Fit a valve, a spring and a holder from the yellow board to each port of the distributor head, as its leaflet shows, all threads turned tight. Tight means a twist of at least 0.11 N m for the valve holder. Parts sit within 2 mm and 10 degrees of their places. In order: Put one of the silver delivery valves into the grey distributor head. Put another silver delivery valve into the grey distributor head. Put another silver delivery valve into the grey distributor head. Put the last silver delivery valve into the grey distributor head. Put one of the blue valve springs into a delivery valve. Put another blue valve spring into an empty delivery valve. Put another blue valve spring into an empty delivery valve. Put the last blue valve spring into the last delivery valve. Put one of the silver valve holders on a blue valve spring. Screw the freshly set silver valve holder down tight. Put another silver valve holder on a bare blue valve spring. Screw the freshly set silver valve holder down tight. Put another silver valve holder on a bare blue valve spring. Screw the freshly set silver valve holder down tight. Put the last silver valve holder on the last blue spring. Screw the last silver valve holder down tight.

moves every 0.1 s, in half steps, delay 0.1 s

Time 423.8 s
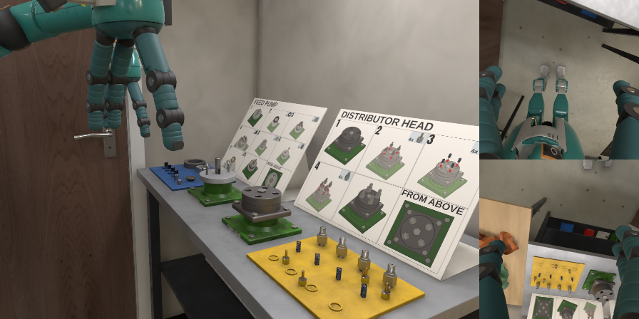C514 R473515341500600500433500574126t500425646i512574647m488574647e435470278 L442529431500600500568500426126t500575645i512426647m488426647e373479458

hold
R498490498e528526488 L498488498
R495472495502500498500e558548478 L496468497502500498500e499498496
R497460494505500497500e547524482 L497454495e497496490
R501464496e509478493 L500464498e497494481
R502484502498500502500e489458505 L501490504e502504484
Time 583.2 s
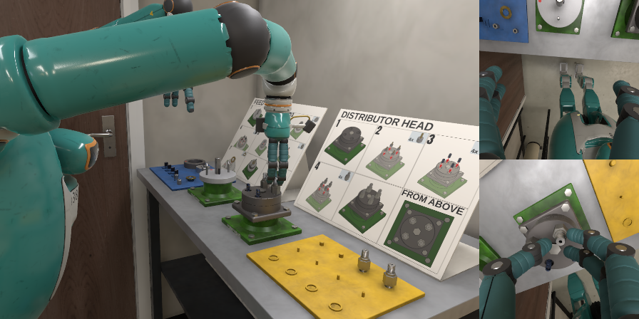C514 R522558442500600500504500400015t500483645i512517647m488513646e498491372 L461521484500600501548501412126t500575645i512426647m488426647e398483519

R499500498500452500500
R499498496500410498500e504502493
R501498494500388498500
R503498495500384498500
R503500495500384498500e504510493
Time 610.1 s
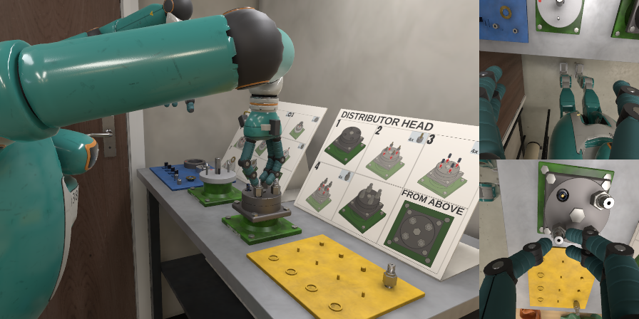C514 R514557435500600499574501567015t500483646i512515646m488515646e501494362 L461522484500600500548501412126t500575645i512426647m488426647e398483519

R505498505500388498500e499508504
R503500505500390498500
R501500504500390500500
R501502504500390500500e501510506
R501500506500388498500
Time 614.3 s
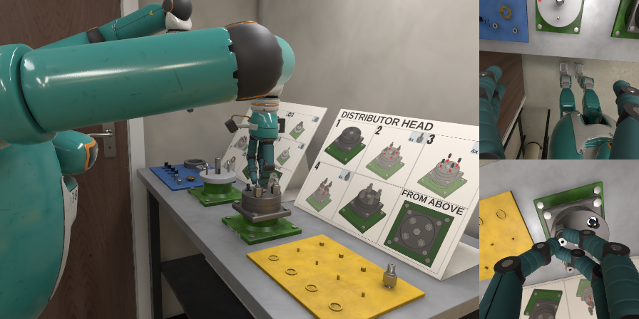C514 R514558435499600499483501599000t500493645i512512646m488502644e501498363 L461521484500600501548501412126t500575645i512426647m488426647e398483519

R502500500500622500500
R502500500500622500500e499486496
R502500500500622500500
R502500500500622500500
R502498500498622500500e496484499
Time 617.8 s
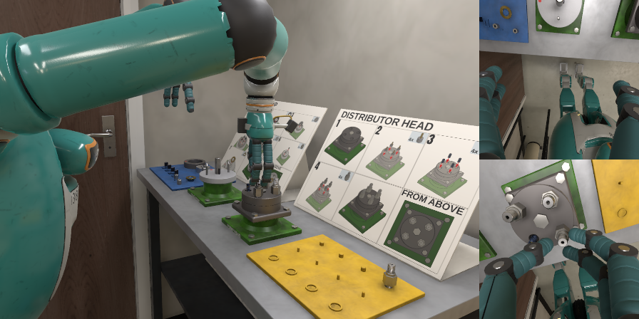C514 R512558437500600500520500402015t500484645i512519646m488512646e499488365 L461522484500600501548501412126t500575645i512426647m488426647e398483519

R501498496500456500500
R500498490500412498500
R502498490500388498500e505510489
R504500493500382498500m500501500e504510493
R505500497500380500500e503512495
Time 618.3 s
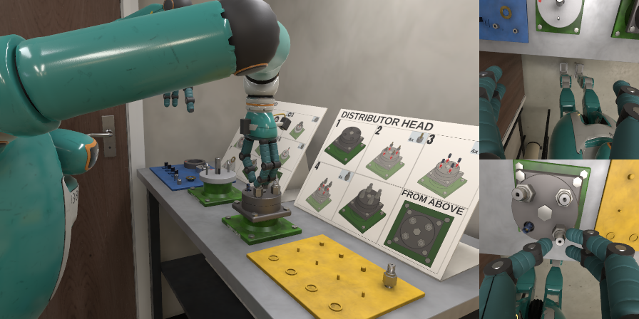C514 R512558435500600500567500426015t500483645i512516646m488515646e500490363 L461521484500600501548501412126t500575645i512426647m488426647e398483519

R505502497500380500500
R505500497502380500500
R507498497502380499500e503510497
R506500499500380498500
R505500503500382498500
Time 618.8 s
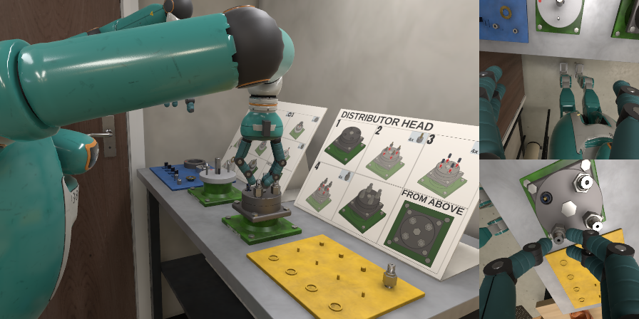C514 R513558435500600500596500527016t500483645i512516646m488516646e501494361 L461521484500600501548501412126t500575645i512426647m488426647e398483519

R505502503500382500500
R505500503500380500500e501508504
R503500505502380499500
R503498507502380499500
R501500506500380498500e501508506
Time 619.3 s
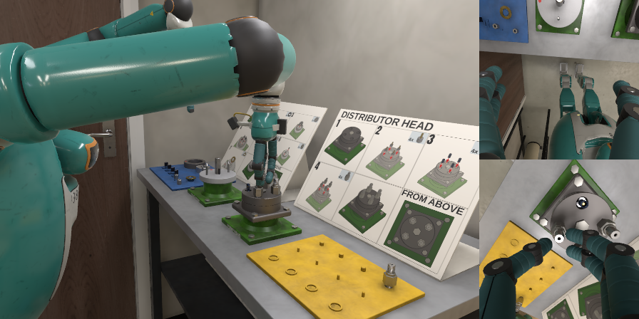C514 R515558435500600500520500598016t500483645i512516646m488516646e501497362 L461522484500600500548501412126t500575645i512426647m488426647e398483519

R499502506500382498500
R499500506500382498500
R499500506500380500500e501506506
R497500503500380500500
R495500503500380498500
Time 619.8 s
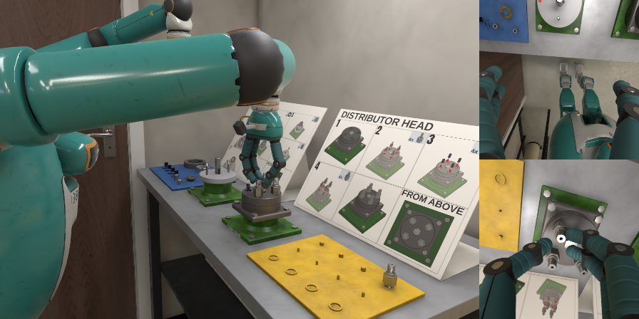C514 R515558437500600500422500562016t500483645i512516646m488516646e502499364 L461521484500600501548501412126t500575645i512426647m488426647e398483519

R495498503502380499500e498504500
R493500503502382499500
R494502501500382498500
R494506499500380498500e502508499
R495500497500380500500
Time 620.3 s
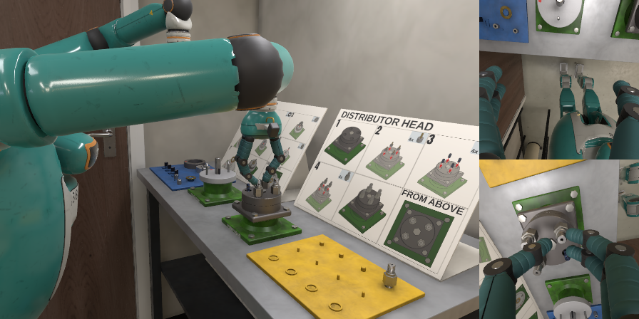C514 R513558438500600500409500459016t500483645i512516646m488516646e502501364 L461521484500600501548501412126t500575645i512426647m488426647e398483519

R497498495500386500500t500503500i500497500m500497500
R497500497500424498500t500505500i500496500m500495500
Ri500496500
R500500500500496500500t500505500i500495500m500495500
Rt500504500i500495500m500495500
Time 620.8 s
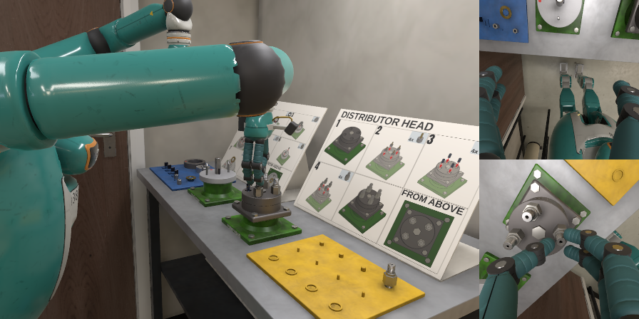C514 R512558437500600500464500407009t500487645i512513646m488512646e502503364 L461521484500600501548501412126t500575645i512426647m488426647e398483519

Rt500504500i500501500m500495500
Rt500499500i500501500m500495500
Rt500502499i500497499m500499499
Rt500507497i500492497m500497498
Rt500512495i500489496m500494497
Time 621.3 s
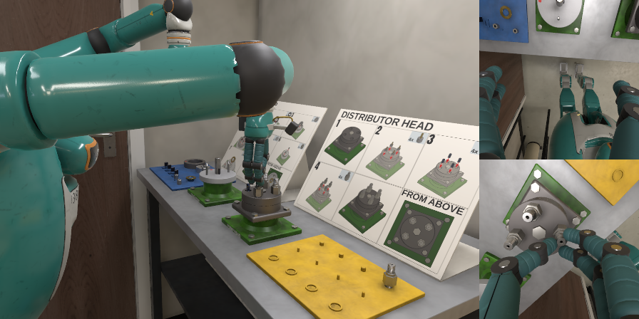C514 R512558437500600499464499407003t500489645i512512647m488506646e502503364 L461522484500600500548501412126t500575645i512426647m488426647e398483519

R500500500500504500500t500512495i500489496m500494497
R502500500500544500500m500495498e500492500
R501500502500590502500t500512494i500488495m500496498
R503500503500614502500
R503500503500618502500i500487495m500496498e497492503
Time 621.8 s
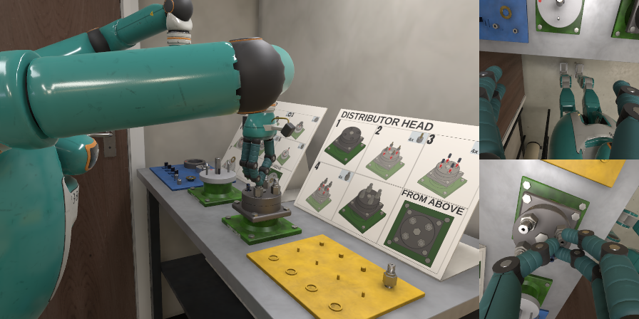C514 R513558437500600500428499431000t500492645i512511647m488501644e502502364 L461522484500600500548501412126t500575645i512426647m488426647e399483519

R503500503500618502500
R503500503500620500500
R503500503500620500500e500492500
R503500503500618500500
R503500503500618502500
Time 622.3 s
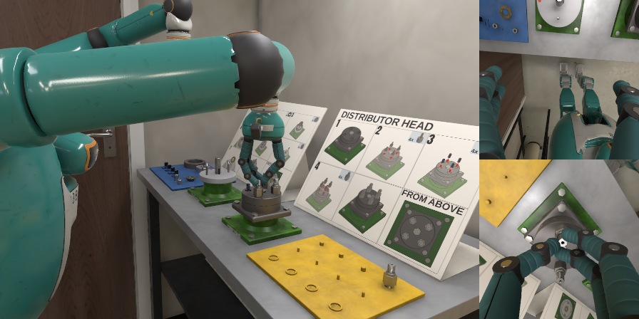C514 R514558436500600499405500532000t500493644i512511647m488501644e502500364 L461522484500600501548501412126t500575645i512426647m488426647e398483519

R504500501500620500500e499490498
R506500501500620500500
R506500501500620500500
R506500501500620500500e499490494
R504500499500620500500
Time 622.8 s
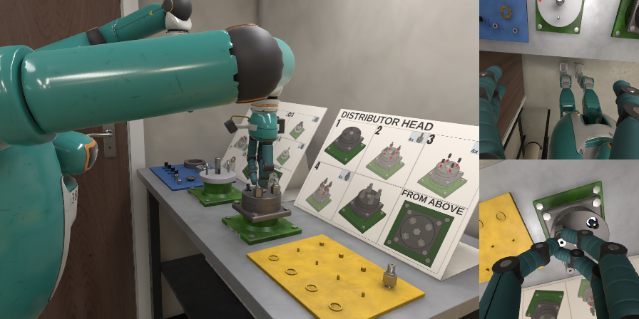C514 R514558435499600499485501599000t500492645i512510646m488501643e502498363 L461521484500600501548501412126t500575645i512426647m488426647e398483519

R504500499500622500500
R504500499500622498500e497486495
R502500499500620498500
R502500499500620500500
R502500499500620502500e498486500
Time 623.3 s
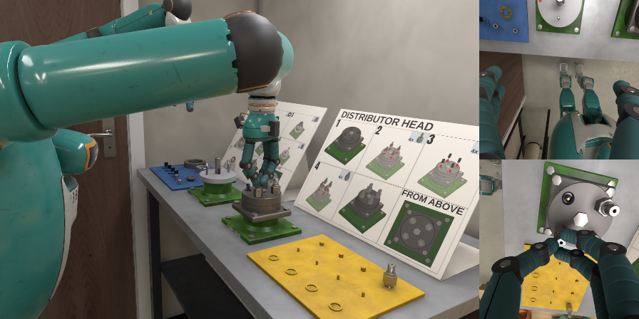C514 R513558435500600500581500558000t500491645i512509646m488500643e501495362 L461521484500600501548501412126t500575645i512426647m488426647e398483519

R502500499498620500500
R500500498498620500500
R500500498498622500500
R500500500500622502500e495484503
R500500500500620502500
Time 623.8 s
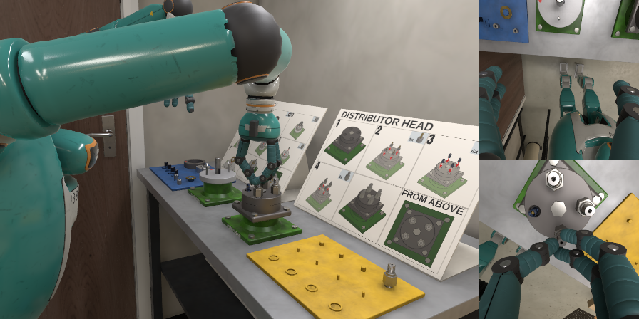C514 R512558436500600500588500453000t500491645i512509646m488500643e501492362 L461522484500600500548501412126t500575645i512426647m488426647e398483519

R500500500498620501500
R500502502498614501500e494484507
R498502500498576500500
R499500498500530500500
hold
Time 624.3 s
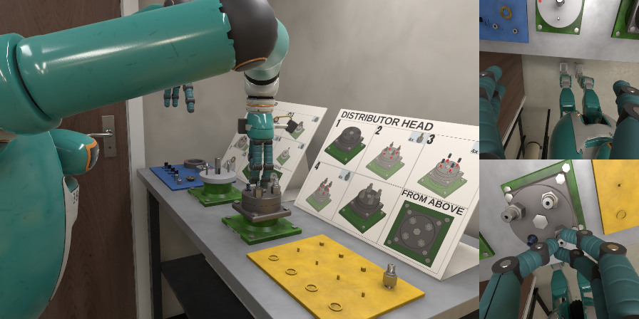C514 R512558437500600500520500402000t500491645i512509646m488500643e499488364 L461522484500600500548501412126t500575645i512426647m488426647e399483519

hold
R500500500500500500500
hold
hold
R499500498
R500500500
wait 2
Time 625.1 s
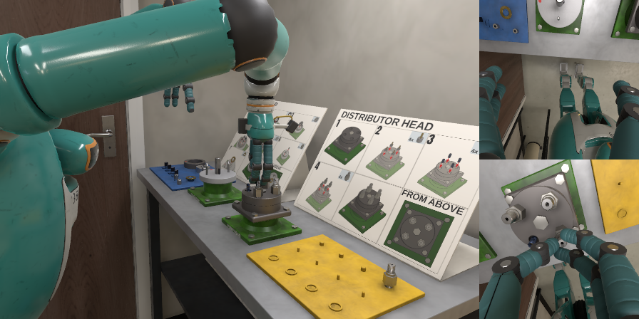C514 R512558437500600500519500402000t500492645i512509646m488500643e499488364 L461522484500600500548501412126t500575645i512426647m488426647e398483519

hold
Rt500509496i500492497m500498499
Rt500503499i500497499m500499500
Rt500499500i500501500m500501500
Rt500498500i500502500m500502500
Rt500497500i500503500m500504500
Rt500496500i500504500m500505500
Rt500494500i500505500m500510502
Rm500510502
Ri500502500m500509503
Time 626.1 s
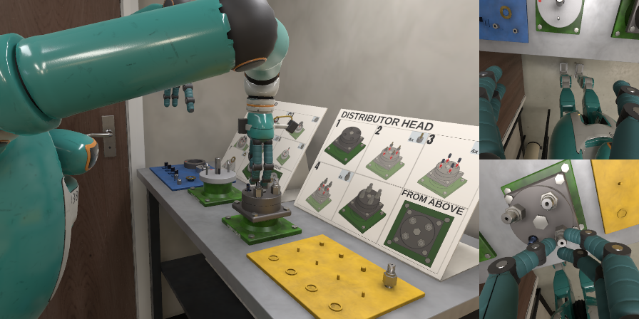C514 R512558437500600500519500402007t500487645i512514647m488506644e499488364 L461522484500600500548501412126t500575645i512426647m488426647e398483519

hold
R500500500500492500500i500499500m500503501
R499498496500454500500
R498498491500412500500m500501500
R500500492500392498500e504510491
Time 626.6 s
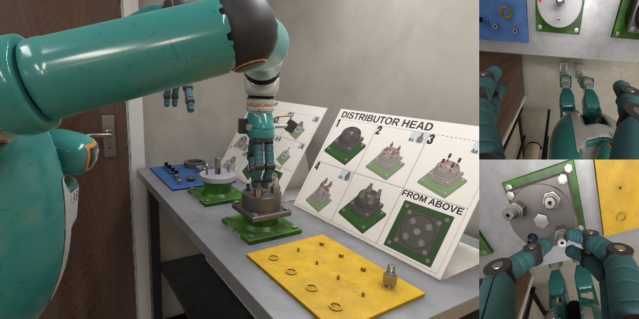C514 R512558436500600500533500405015t500483645i512516647m488515646e499489364 L461522484500600500548501412126t500575645i512426647m488426647e398483519

R503500495500388498500e503508495
R505498497500386498500
R505502495500388500500
R505500497500388500500
R506500499502388499500e502508499
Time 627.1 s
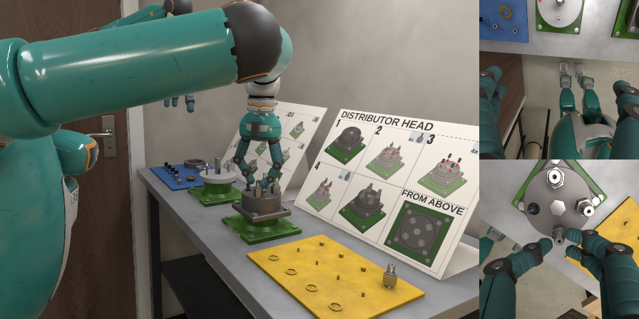C514 R513558435500600500598500478015t500483645i512515647m488515646e501493362 L461522484500600500548501412126t500575645i512426647m488426647e399483519

R506500501502386499500
R506500501500386500500
R504500501500388500500
R505500503500388498500e501506502
R503500505500388498500
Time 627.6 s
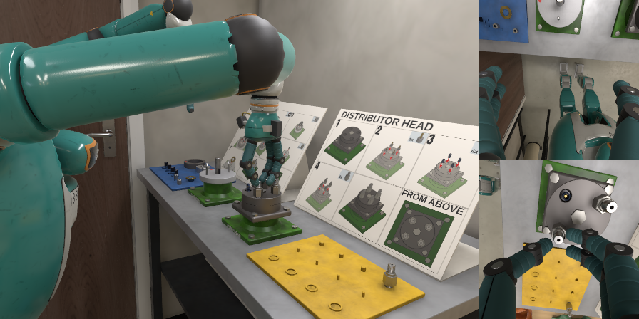C514 R514558435499600500568501573015t500483645i512515647m488515646e501496362 L461522484500600500548501412126t500575645i512426647m488426647e398483519

R503500505500386498500
R501500504500386500500e499508504
R501500506500388500500
R499502506502388499500
R499504504502388499500e501508502
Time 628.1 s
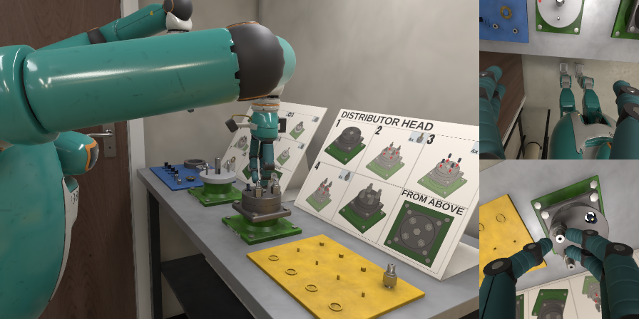C514 R515558436500600499471501596015t500483645i512515647m488515646e502498363 L461521484500600501548501412126t500575645i512426647m488426647e398483519

R499502504500388498500
R497498505500394498500t500503500i500495500m500496500
R497500503500432500500t500504500
Ri500494499m500495500
R500502498500496500500t500504500i500500499m500495500
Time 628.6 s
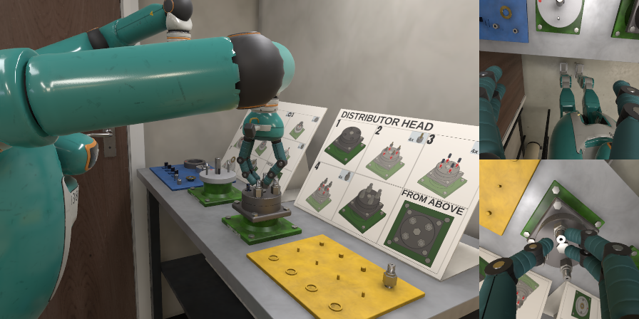C514 R514558438500600500407500536011t500485645i512514647m488513647e502500364 L461522484500600500548501412126t500575645i512426647m488426647e398483519

Rt500504500m500495500
Rt500504500m500495500
Rt500504501m500495500
Rt500504500
Rt500500499m500499500
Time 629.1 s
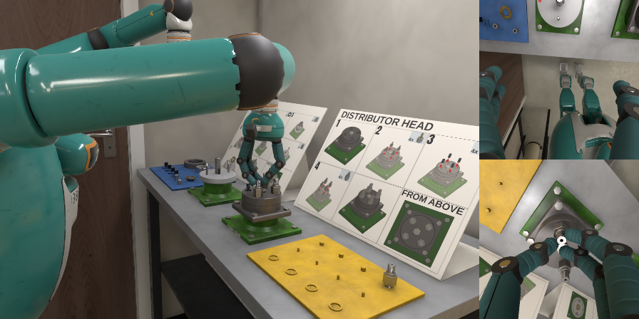C514 R514558437500600500406500535003t500491645i512515647m488506647e502501364 L461522484500600500548501412126t500575645i512426647m488426647e398483519

Rt500504497i500494498m500497498
Rt500509495i500490497m500493497
Rt500512494i500488496m500491496
R500498500500508500500t500510496i500491497m500494497
R502498500500544500500i500490497
R502500499500582500500e498488500
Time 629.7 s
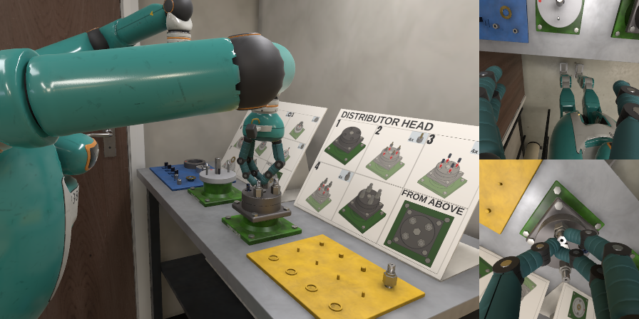C514 R514558437500600500407500537000t500493644i512514646m488501645e502501364 L461522484500600500548501412126t500575645i512426647m488426647e398483519

R503500497500600502500
R501500496500604502500t500511495i500489496m500495498
R501500496498606501500t500510495i500491496
R501500496498606500500t500511495i500490496e499488496
R499500498500606500500t500512494m500494497
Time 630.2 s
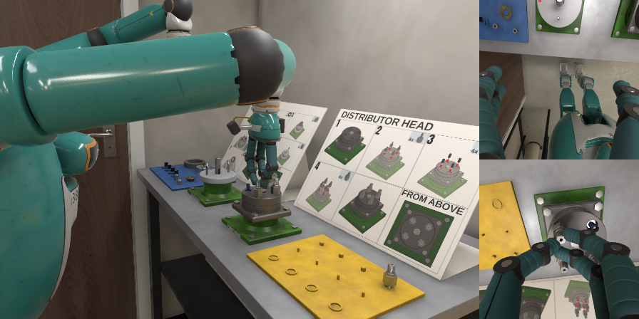C514 R515558436499600499468500595000t500493645i512513647m488501645e502499363 L461522484500600501548501412126t500575645i512426647m488426647e398483519

R499498498500606500500i500490496
R499500498500606502500e499488498
R498500500500604502500
R498500501500604500500
R498500501500606500500
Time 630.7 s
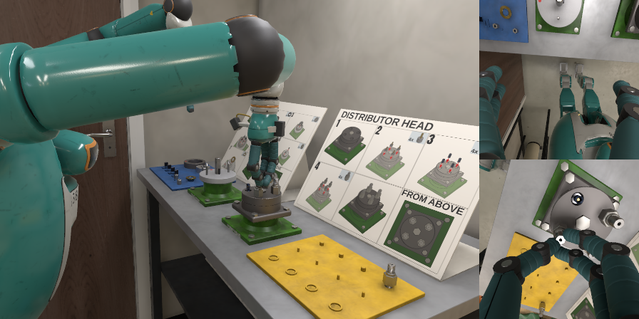C514 R514558435499600499560501580000t500493645i512512646m488500645e501496362 L461521484500600501548501412126t500575645i512426647m488426647e398483519

R498500501500606500500e498486500
R497500503500606500500
R499500504500606500500
R499500504500600500500
R501500504500564500500
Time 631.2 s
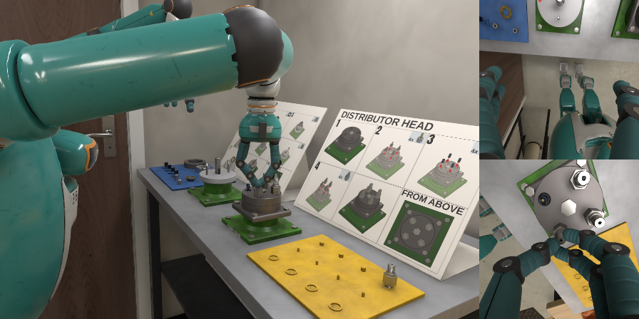C514 R512558435500600500600500496000t500492645i512512646m488500645e501494362 L461521484500600501548501412126t500575645i512426647m488426647e399483519

hold
R505500503500504500500
hold
hold
R502500500500500500500
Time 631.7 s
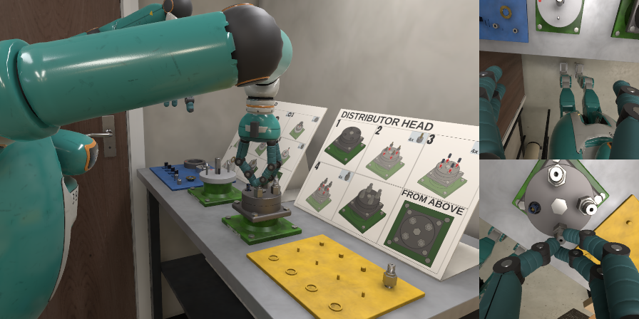C514 R512558435499600499595500468000t500493645i512512646m488500645e501493362 L461521484500600501548501412126t500575645i512426647m488426647e399483519

hold
hold
hold
R500500500
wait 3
Rt500511495
Rt500505498i500495498m500498499
Rt500499500i500501500m500501500
Rt500498500i500502500m500502500
Rt500497500i500503500m500503500
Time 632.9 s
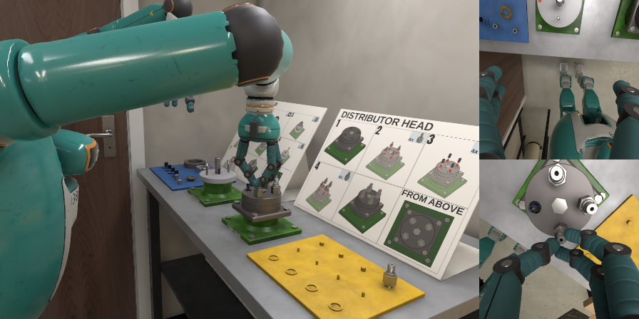C514 R512558435500600499595500468000t500492645i512514647m488501645e501493362 L461521484500600501548501412126t500575645i512426647m488426647e399483519

Rt500496500i500503500m500504500
Rt500490500i500508500m500514501
Rt500488500i500508500m500516501
Ri500504500m500514501
Rm500509501
Ri500499500
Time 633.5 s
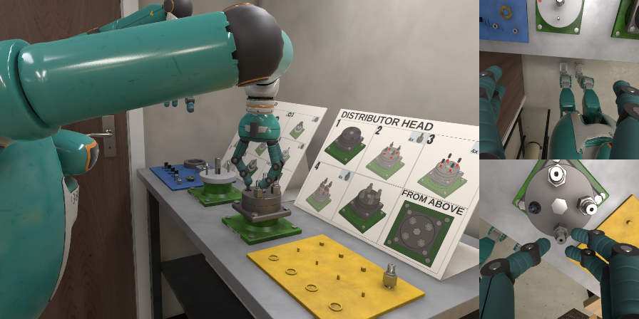C514 R512558435499600500595500468023t500480645i512522647m488516646e501493362 L461521484500600501548501412126t500575645i512426647m488426647e399483519

R503502503i500499500
R508506508
R510514511
R505520505
R500520500
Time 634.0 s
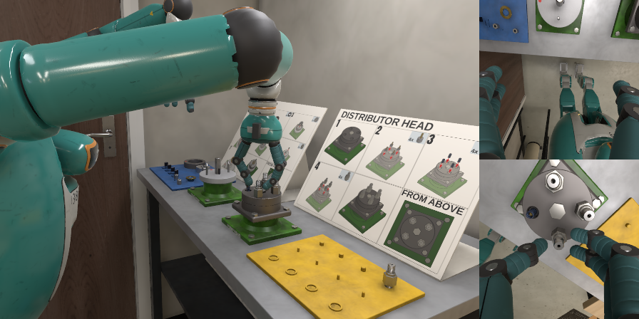C514 R513560436499600499595500468026t500478645i512521647m488520646e501494363 L461521484500600501548501412126t500575645i512426647m488426647e399483519

R500516500
R500510500
hold
hold
Ri500499500
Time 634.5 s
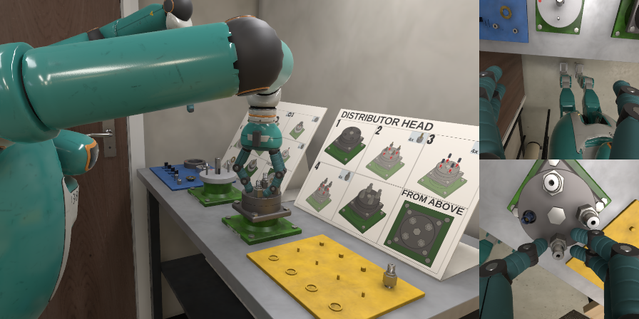C514 R513563436500600499595500468026t500478645i512521647m488520646e501496364 L461521484500600501548501412126t500575645i512426647m488426647e399483519

Rt500504500i500495500m500496500
hold
Ri500495500m500496500
Rt500504500i500495500m500496500
Rt500499500i500495500m500496500
Ri500495500m500496500
Rt500498500i500495500m500496500
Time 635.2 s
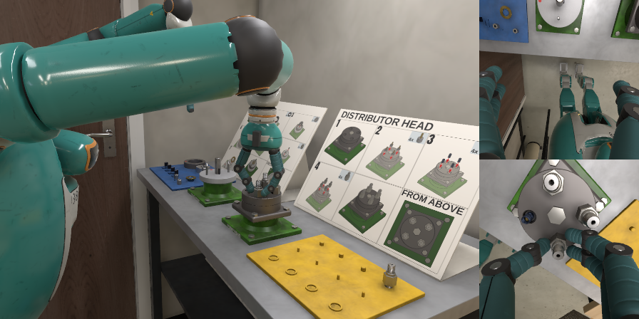C514 R513563436499600499595500468016t500482645i512514647m488515646e501496364 L461521484500600500548501412126t500575645i512426647m488426647e399483519

Ri500495500m500496500
Ri500500499m500496500
Ri500501499m500495500
Rt500504499i500495498m500497499
Rt500510497i500490497m500494497
Rm500493497
Rt500511496i500489496m500491496
R500500502500508500500t500513494i500489495m500490495
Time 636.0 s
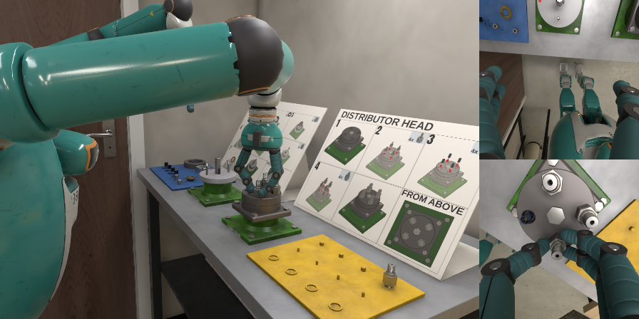C514 R513563436500600499595500468011t500482645i512509646m488510646e501496363 L461522484500600500548501412126t500575645i512426647m488426647e399483519

R500500502500522500500t500514494i500488495m500489495
R500498500500530500500t500515494m500488495
R500498500500534500500t500517493i500487494m500486494
R500498500500534500500t500519491i500485493m500485492
R500498500500534500500t500520491i500484493m500484492
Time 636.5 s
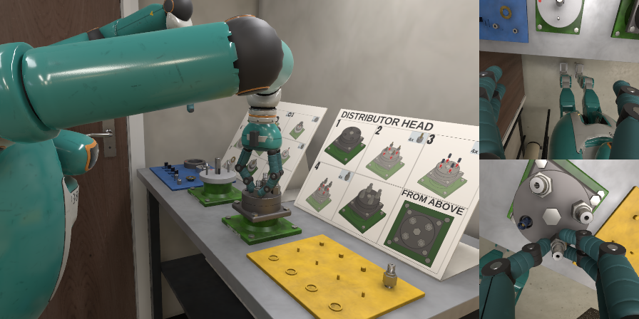C514 R513563436500600499587500450009t500483644i512508646m488510646e501496364 L461522484500600501548501412126t500575645i512426647m488426647e399483519

R500498500500534500500
R500498502500534500500e498490501
R500498502500530500500
R500498502500520500500
R500498500500514502500
